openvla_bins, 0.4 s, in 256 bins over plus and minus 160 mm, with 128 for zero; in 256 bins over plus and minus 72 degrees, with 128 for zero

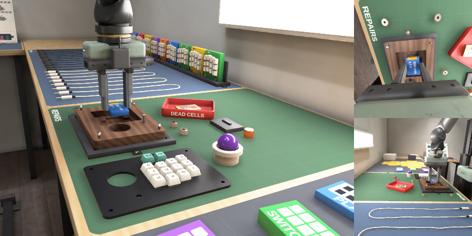R -123 -30 626, -3 94 33, 89 -12 44, 35. Base. Camera 235, 3 -94 -34

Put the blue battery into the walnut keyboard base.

128 140 133 130 126 136 0 128 128 128
